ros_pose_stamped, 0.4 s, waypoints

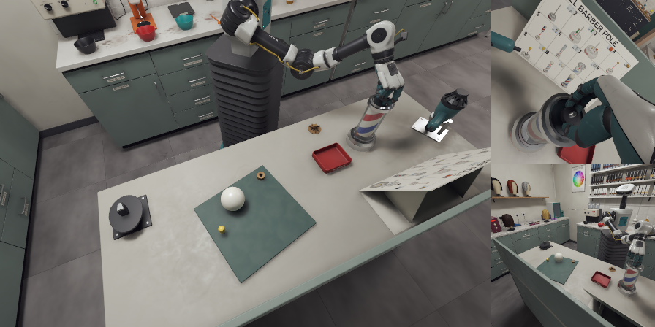R 640 -214 246, 1 1 -100, 81 -59 0, 20, tips 15 30 124, 24 66 125, 6 64 125, -10 43 56, -22 42 51. Base. Camera 503 -1049 841, -28 50 -82, 90 44 -4
pose: {position: {x: 0.6398, y: -0.2137, z: 0.2462}, orientation: {x: -0.891, y: -0.454, z: -0.005, w: 0.004}}
gripper: {position: 0.0204}
thumb: {thumb_x: 0.0146, thumb_y: 0.0300, thumb_z: 0.1235}
index: {index_x: 0.0240, index_y: 0.0665, index_z: 0.1252}
middle: {middle_x: 0.0059, middle_y: 0.0643, middle_z: 0.1250}
ring: {ring_x: -0.0098, ring_y: 0.0432, ring_z: 0.0556}
little: {little_x: -0.0220, little_y: 0.0419, little_z: 0.0508}
base: {forward: 0.0000, left: 0.0000, turn_left: 0.000}

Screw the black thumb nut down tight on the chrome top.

pose: {position: {x: 0.6402, y: -0.2137, z: 0.2442}, orientation: {x: -0.984, y: -0.180, z: -0.002, w: -0.001}}
gripper: {position: 0.0051}
thumb: {thumb_x: 0.0176, thumb_y: 0.0474, thumb_z: 0.1182}
index: {index_x: 0.0225, index_y: 0.0582, index_z: 0.1231}
middle: {middle_x: 0.0057, middle_y: 0.0560, middle_z: 0.1219}
ring: {ring_x: -0.0099, ring_y: 0.0434, ring_z: 0.0555}
little: {little_x: -0.0217, little_y: 0.0419, little_z: 0.0508}
base: {forward: 0.0001, left: 0.0001, turn_left: 0.000}
